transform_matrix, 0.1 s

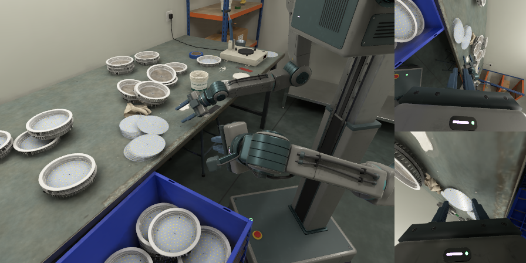R 505 -301 807, 80 -17 -58, -30 72 -63, 55. L 463 172 1002, 24 -83 -51, 10 -50 86, 12. Camera 607 657 1412, -15 -79 -59, -98 19 -1
right matrix: -0.524 -0.301 0.796 0.505 -0.674 0.719 -0.172 -0.301 -0.521 -0.627 -0.580 0.807; gripper: 0.055
left matrix: 0.966 0.104 0.236 0.463 0.256 -0.502 -0.826 0.172 0.032 0.859 -0.512 1.002; gripper: 0.012

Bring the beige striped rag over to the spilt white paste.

right matrix: -0.569 -0.406 0.715 0.532 -0.799 0.477 -0.366 -0.335 -0.193 -0.780 -0.596 0.827
left matrix: 0.966 0.103 0.235 0.462 0.255 -0.502 -0.827 0.172 0.033 0.859 -0.511 1.002
